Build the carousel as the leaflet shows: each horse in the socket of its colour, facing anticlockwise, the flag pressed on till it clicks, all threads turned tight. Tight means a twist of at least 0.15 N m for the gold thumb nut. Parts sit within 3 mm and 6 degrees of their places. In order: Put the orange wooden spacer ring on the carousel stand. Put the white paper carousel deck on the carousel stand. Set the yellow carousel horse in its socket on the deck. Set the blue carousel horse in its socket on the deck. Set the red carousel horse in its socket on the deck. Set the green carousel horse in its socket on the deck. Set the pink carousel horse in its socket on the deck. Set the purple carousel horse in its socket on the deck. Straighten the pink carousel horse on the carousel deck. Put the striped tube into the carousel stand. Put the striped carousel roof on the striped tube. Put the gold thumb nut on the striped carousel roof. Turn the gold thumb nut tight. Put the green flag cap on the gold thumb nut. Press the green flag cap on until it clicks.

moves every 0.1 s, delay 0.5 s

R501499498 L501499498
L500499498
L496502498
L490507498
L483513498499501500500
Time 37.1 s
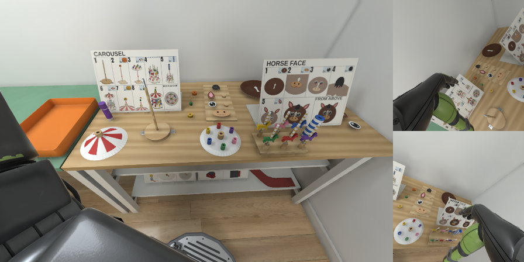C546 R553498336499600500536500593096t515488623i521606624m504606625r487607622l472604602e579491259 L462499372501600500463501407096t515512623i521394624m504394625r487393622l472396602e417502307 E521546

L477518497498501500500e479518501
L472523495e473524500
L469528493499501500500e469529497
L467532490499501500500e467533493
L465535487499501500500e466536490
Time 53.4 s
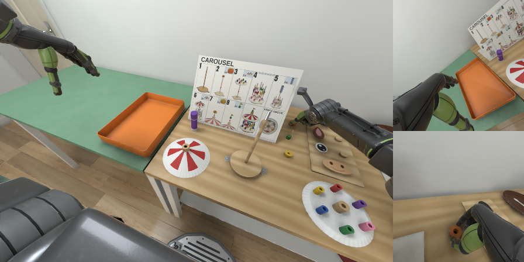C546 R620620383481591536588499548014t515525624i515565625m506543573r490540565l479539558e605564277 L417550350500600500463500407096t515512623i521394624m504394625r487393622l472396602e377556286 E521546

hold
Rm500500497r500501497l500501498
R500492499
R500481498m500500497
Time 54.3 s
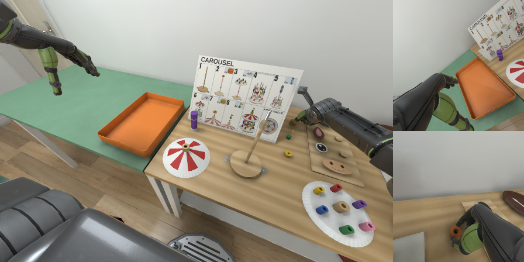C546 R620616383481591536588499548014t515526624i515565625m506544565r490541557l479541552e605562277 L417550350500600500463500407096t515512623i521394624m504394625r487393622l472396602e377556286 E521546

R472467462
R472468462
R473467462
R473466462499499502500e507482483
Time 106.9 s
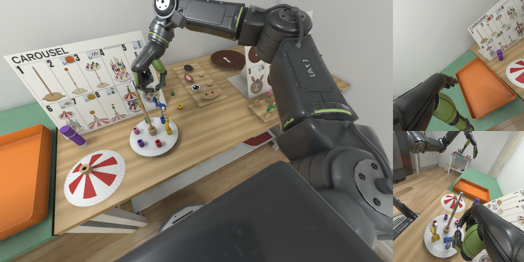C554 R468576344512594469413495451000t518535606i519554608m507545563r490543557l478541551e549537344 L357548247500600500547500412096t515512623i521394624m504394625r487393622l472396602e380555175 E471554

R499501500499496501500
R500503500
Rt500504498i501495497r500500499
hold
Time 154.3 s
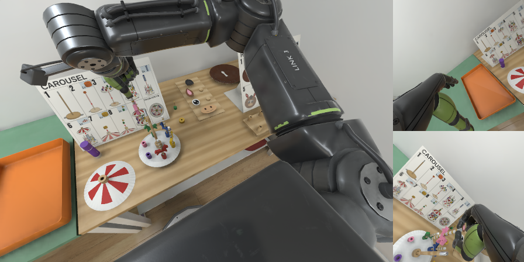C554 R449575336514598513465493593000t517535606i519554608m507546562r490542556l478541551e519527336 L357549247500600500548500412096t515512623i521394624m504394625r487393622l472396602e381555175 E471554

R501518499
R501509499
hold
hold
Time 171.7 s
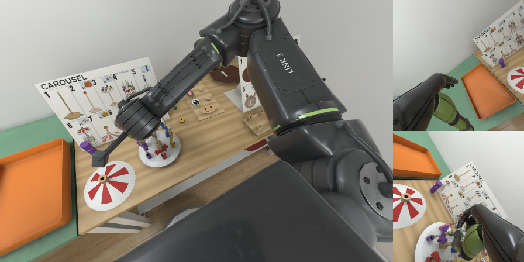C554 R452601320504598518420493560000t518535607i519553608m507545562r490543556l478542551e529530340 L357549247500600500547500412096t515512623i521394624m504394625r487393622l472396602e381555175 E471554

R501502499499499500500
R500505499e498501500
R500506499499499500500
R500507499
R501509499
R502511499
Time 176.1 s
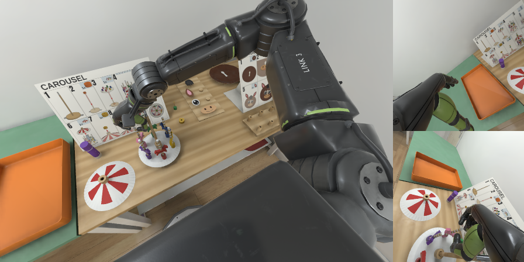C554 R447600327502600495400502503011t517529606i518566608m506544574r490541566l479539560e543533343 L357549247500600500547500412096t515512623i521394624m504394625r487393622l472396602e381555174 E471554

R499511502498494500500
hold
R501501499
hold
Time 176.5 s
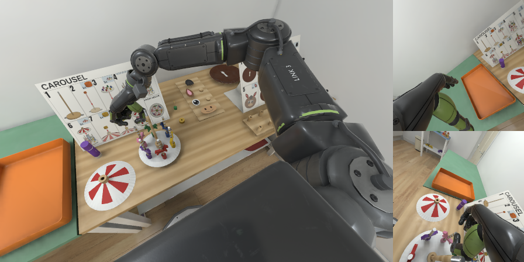C554 R445599331504599485404500474011t517529606i518566608m506544574r490541566l479539560e540545344 L357549247500600500547500412096t515512623i521394624m504394625r487393622l472396602e381555174 E471554

hold
hold
hold
hold
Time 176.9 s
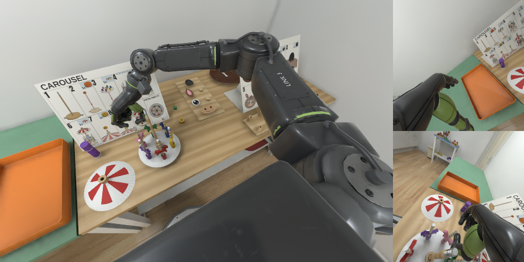C554 R444602331505598483405500468011t517529606i518566608m506544574r490541566l479539560e538549345 L357549246500600500547500412096t515512623i521394624m504394625r487393622l472396602e381555174 E471554

R501506500
R501513501
R501516500
R501514500
R501508500
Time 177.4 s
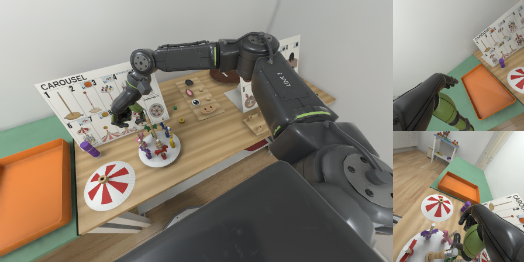C554 R444602331505598483405500469011t517529606i518566608m506544574r490541566l479539560e538549345 L357549247500600500547500412096t515512623i521394624m504394625r487393622l472396602e381555174 E471554

hold
hold
hold
hold
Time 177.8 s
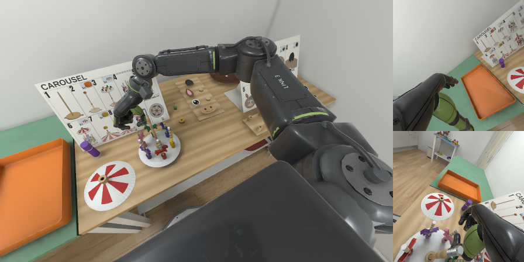C554 R444608332505598483405500469011t517529606i518566608m506544574r490541566l479539560e538552345 L357549247500600500547500412096t515512623i521394624m504394625r487393622l472396602e381555174 E471554

Rt500505500i500495500
hold
Ri500495500
Ri500495500
Rt500501500i501495500
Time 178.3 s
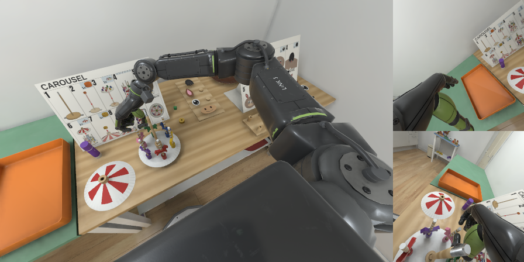C554 R444609332505598483405500469011t517529606i518566608m506544574r490541566l479539560e538553345 L357549247500600500547500412096t515512623i521394624m504394625r487393622l472396602e381555174 E471554

Rt500502500i501495500
Rt500503500i501494499
Rt500503500i500495499
Rt500500499i500499499
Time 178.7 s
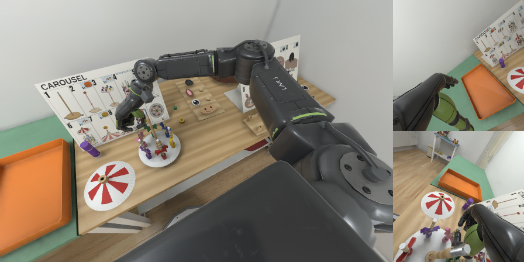C554 R444609332505598483405500469003t517534606i518559608m506544574r490541566l479539560e538553345 L357549247500600500547500412096t515512623i521394624m504394625r487393622l472396602e381555174 E471554

Rt501502498i501497498m500500498r500500498l500500498
Rt501503497i501496497m500500497r500500497l501500497
Rm500500497r500500497
Rt500505498i500495498m500500497r500500497l501501497
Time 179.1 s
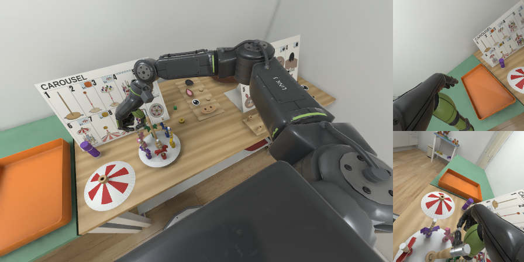C554 R444609332505598483405500469000t517535607i519555608m506544574r490541566l479539560e538553345 L357549247500600500547500412096t515512623i521394624m504394625r487393622l472396602e381555174 E471554

Rm500500497r500500497
Rm500500497r500500497l500500498
Rm500500497r500500497l500500498
hold
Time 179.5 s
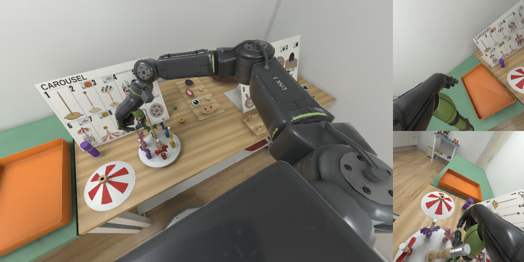C554 R444609332505598483405500469000t518535605i519554608m506544571r490541563l479539557e538553345 L357549247500600500547500412096t515512623i521394624m504394625r487393622l472396602e381555174 E471554

Rm500500497r500501497l500501498
hold
Rt500502499i500498499m500500499r500500499
Rt500500499i500499500m500500502r500499501l500499501
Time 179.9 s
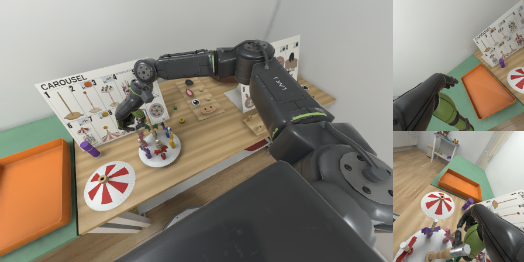C554 R444609332505598483405500469000t517535606i519554608m506544567r490540559l479540554e538553345 L357549247500600500547500412096t515512623i521394624m504394625r487393622l472396602e381555174 E471554

Rt500498500i500502500
Rt500496500i499504500r500500501
Rt500492501i499510499m500500502r500500502l500500502
Rt500495501m500499503r500500504l500500503
Rt500499501i499505500m500498504r500499503
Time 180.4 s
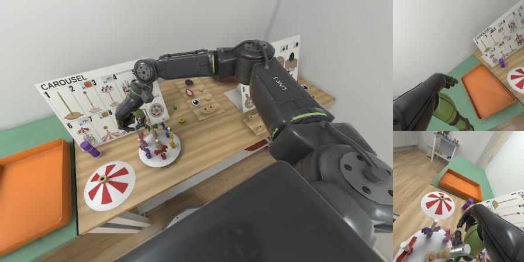C554 R444609332505598483405500469000t517535606i519554608m506544565r491541557l479540552e538553345 L357549247500600500547500412096t515512623i521394624m504394625r487393622l472396602e381555174 E471554

Ri500501500m500500505
Rr500500502l500500502
Rr500500502
Rm500500501r500500502
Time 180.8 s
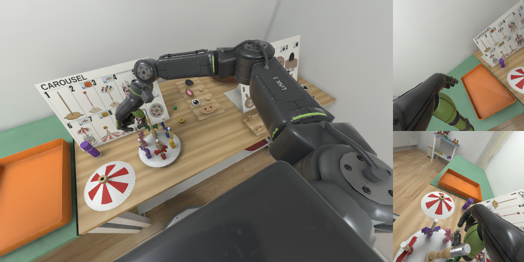C554 R444609332505598483405500469011t517528606i518563608m506543569r491540560l478539555e538553345 L357549247500600500547500412096t515512623i521394624m504394625r487393622l472396602e381555174 E471554

Rm500500501r500500502l501500502
Rr499501502
R501496499
R502491499l500500501
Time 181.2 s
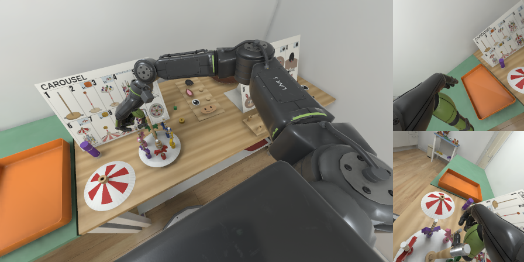C554 R444609332505598483405500469010t517529607i518564608m506543574r491540564l478539558e538553345 L357549247500600500547500412096t515512623i521394624m504394625r487393622l472396602e381555174 E471554

R502483500
R501477500
R501477500e499486499
R501482500
R502488499499500500500
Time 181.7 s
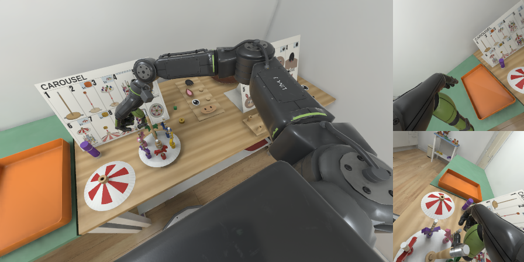C554 R444608332505598483405500468010t517529607i518564608m506543574r490540566l479539559e538552345 L357549247500600500547500412096t515512623i521394624m504394625r487393622l472396602e381555174 E471554

hold
hold
R501500500
hold
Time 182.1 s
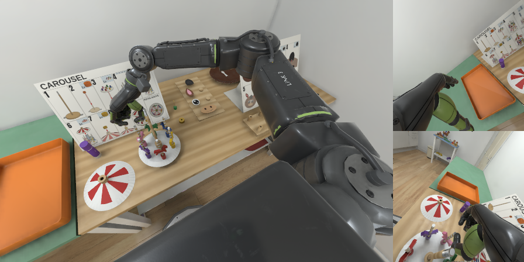C554 R444597332505598483405500469010t517529607i518564608m506543574r490540566l479539560e538546344 L357548247500600500547500412096t515512623i521394624m504394625r487393622l472396602e381554175 E471554

Rt501500501i500501502m500500501
Rt501493509i499509511m499501512
Rt501479516i500523517m498513533
Rt499468515i503533513m499544546
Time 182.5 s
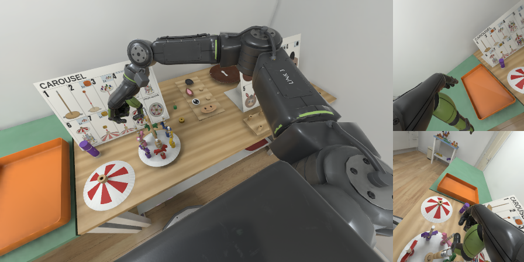C554 R444597332505598483405499469010t517529607i518564608m506543574r490540566l479539560e538546344 L357548247500600500547500412096t515512623i521394624m504394625r487393622l472396602e381554175 E471554

Rt498468506i506528504m501557535
Ri506515499m502545515
Rt498491498i504506498m501524501
Ri501502499
Ri500501500
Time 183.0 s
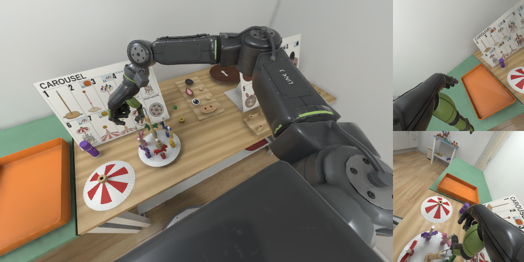C554 R444597332505598483405500469051t518508623i518590625m504558611r490540566l479539560e538546344 L357548247500600500547500412096t515512623i521394624m504394625r487393622l472396602e381554175 E471554

Rt500499500m500501500
hold
hold
R508497508500504500500t500513501i500489501m500487500
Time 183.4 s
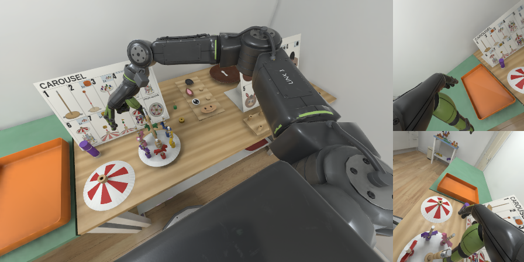C554 R444597332505598483405499469096t516489623i524605624m506605625r490540566l479539560e538546344 L357548247500600500547500412096t515512623i521394624m504394625r487393622l472396602e381554175 E471554

R516495517500509500500t500512501i500488501
R525492527499515501500t500514500i500488500m500488500
R531491534498520501500t500512500i500489500m500488500e535493500
R535490539498522500500t500513500i500488500m500488500e539489497
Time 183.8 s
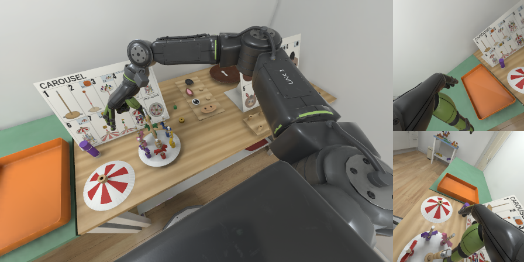C554 R444597332505598483405499469096t515487623i524606624m506607625r490540566l479539560e538546344 L357548247500600500547500412096t515512623i521394624m504394625r487393622l472396602e381554175 E471554

R536489540498522500500t500507500i500490500m500489500
R539492538498522500500t500505500i500496500m500495500
R542493535498522500500t500502500m500499500
R545496530498523500500t500507500i500497500m500498500r500500498l500500498e540495488
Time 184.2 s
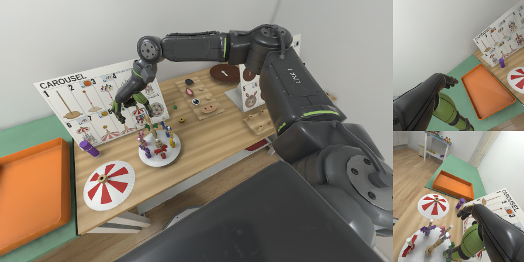C554 R453595343501598480401499489070t515505624i523589625m506590625r490540566l479539560e550545345 L358548247500600500547500412096t515512623i521394624m504394625r487393622l472396602e381554175 E471554

R547498525498524500500t500501500i500499500m500499500r501500500l501500500e543494484
R551501520499525501500t500505500i500496500m500496500r500500499l500500499
R553504516499525501500t500498500i500501500m501500500r500500501l500500501
R554505514499524501500i500501500
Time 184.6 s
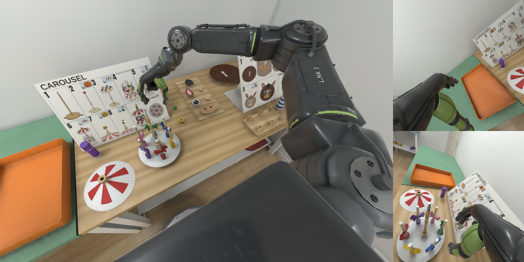C554 R469592359494597478403499523053t515513624i523581626m506580625r490540566l479539560e567543342 L357549247500600500547500412096t515512623i521394624m504394625r487393622l472396602e381555174 E471554

R555506513499523501500m500502500
R555506512498523502500
R554506511498523502500
R554506511499523501500
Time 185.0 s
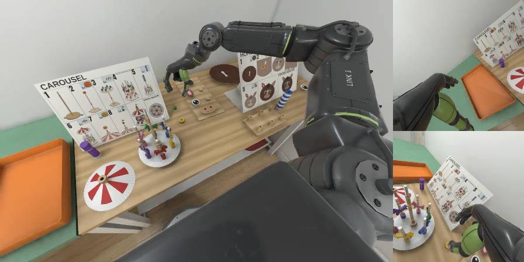C554 R490593368484597480418498557046t515517624i523578626m506578625r490540565l478539559e586542333 L357549247500600500547500412096t515512623i521394624m504394625r487393622l472396602e381555174 E471554

R553506512499523501500
R553506512499523501500
R553506511498523501500
R553507511499523501500
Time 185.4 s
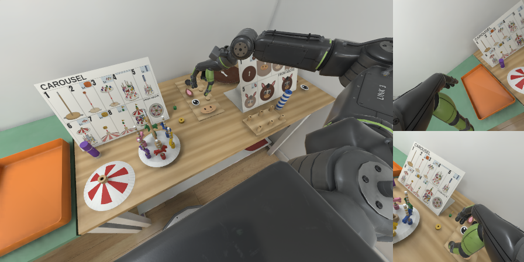C554 R510595373476596484439498579050t515515624i523579626m506580625r490540566l478539560e603547321 L357549247500600500547500412096t515512623i521394624m504394625r487393622l472396602e380555174 E471554

R553507512500523501500
R553506512500523502500e512511476 Le501500500
R553506511501523502500e509513478
R552506511501523501500
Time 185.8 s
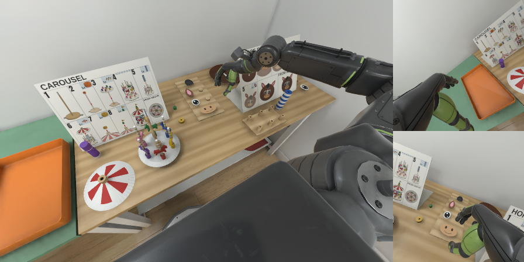C554 R532598379469595491470499595050t515514624i523579626m506580625r490540566l478539560e613552308 L357549247500600500547500412096t515512623i521394624m504394625r487393622l472396602e380555175 E471554

R552506511501523501500
R552507511501523501500
R552506511501523502500
R551506512501523502500
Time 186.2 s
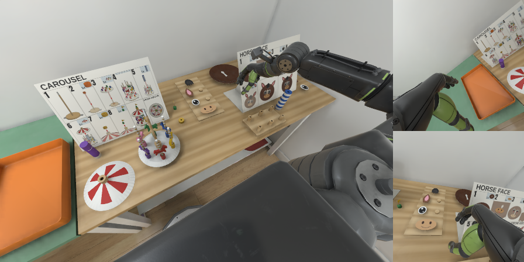C554 R555601385465594502504499600050t515514624i523579626m506580625r490540566l478539560e618556297 L357548247500600500547500412096t515512623i521394624m504394625r487393622l472396602e380554174 E471554

R552506511501524501500e501503496
R551506511501524501500e500503499
R550506512501523502500e499502502
R546506511501522501500
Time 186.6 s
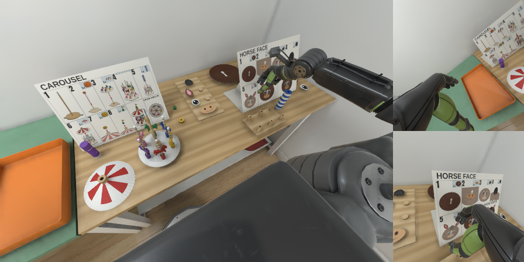C554 R578604390466593515538499593050t515514624i523579626m506580625r490540566l478539560e621558291 L357549247500600500547500412096t515512623i521394624m504394625r487393622l472396602e380555174 E471554

R539506509501520501500
R524510506501512500500
R511514502
R504510500
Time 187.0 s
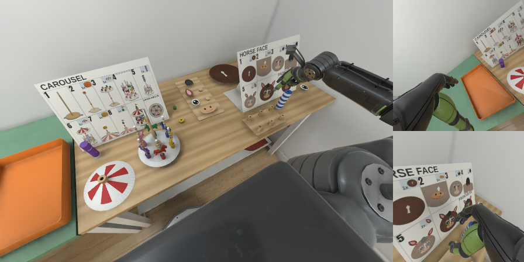C554 R600607395470591528568500573050t515514624i523579626m506580625r490540566l478539560e621559291 L357549247500600500547500412096t515512623i521394624m504394625r487393622l472396602e380555174 E471554

R501502500500500500500
R499499500
hold
hold
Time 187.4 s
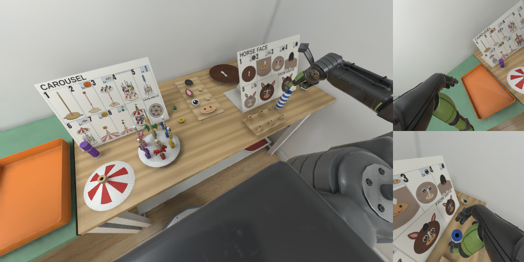C554 R615612399476591535583500556050t515514624i523579626m506580625r490540566l478539560e620558293 L357549247500600500547500412096t515512623i521394624m504394625r487393622l472396602e380555174 E471554

hold
hold
hold
R498499500
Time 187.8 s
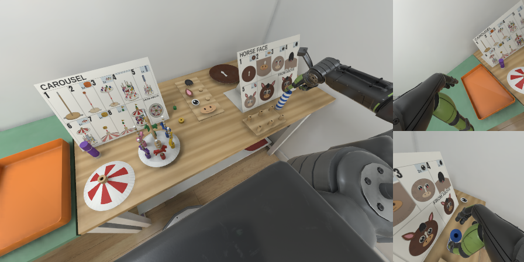C554 R616613399476591535583500556050t515514624i523579626m506580625r490540566l478539560e620558294 L357549247500600500547500412096t515512623i521394624m504394625r487393622l472396602e380555174 E471554

hold
R498500500
R499500500
hold
R500500500
R500507498
R500514497499501500500
R500517497
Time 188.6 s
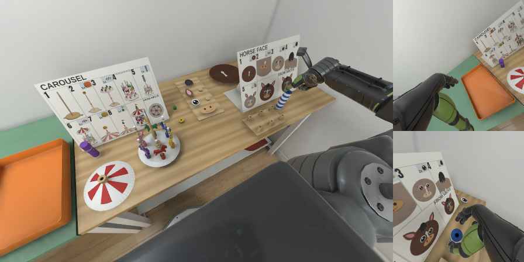C554 R615613399476591535583500556050t515514624i523579626m506580625r490540566l478539560e620558294 L357549247500600500547500412096t515512623i521394624m504394625r487393622l472396602e380555174 E471554

R500515498
R500508500
R500502500
hold
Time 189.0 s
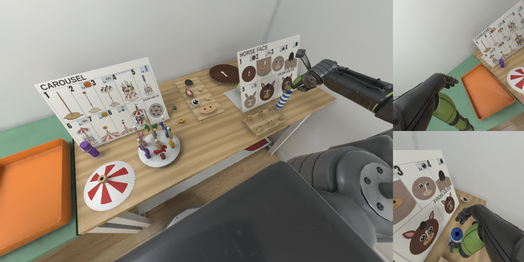C554 R615617398476591534583501555050t515514624i523579626m506580625r490540566l478539560e619558294 L357549247500600500547500412096t515512623i521394624m504394625r487393622l472396602e380555174 E471554

hold
hold
Rt500512500i500488500m500488500
hold
